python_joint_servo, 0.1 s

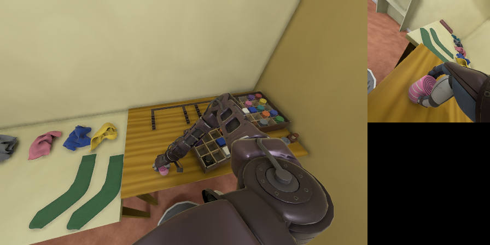R joints 70 38 -130 104 7 -17 62, 365 -60 869, -1 1 -100, 41 91 0, 41, tips 13 12 105, 20 66 105, 5 66 106, -8 34 54, -18 33 49. Torso joints 826. Base. Camera 116 -42 1546, 53 -32 -78, -52 -85 0
arm.servo_j([1.221, 0.656, -2.267, 1.812, 0.115, -0.301, 1.085])
arm.gripper.move(0.041)
arm.move_thumb(0.013, 0.012, 0.105)
arm.move_index(0.020, 0.066, 0.105)
arm.move_middle(0.005, 0.066, 0.106)
arm.move_ring(-0.008, 0.034, 0.054)
arm.move_little(-0.018, 0.033, 0.049)
torso.move(0.826)
base.move(0.000, 0.000, 0.000)

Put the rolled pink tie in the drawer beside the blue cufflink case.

arm.gripper.move(0.035)
arm.move_thumb(0.013, 0.015, 0.105)
arm.move_index(0.020, 0.063, 0.105)
arm.move_middle(0.005, 0.064, 0.106)
arm.move_ring(-0.008, 0.034, 0.053)
arm.move_little(-0.018, 0.033, 0.048)
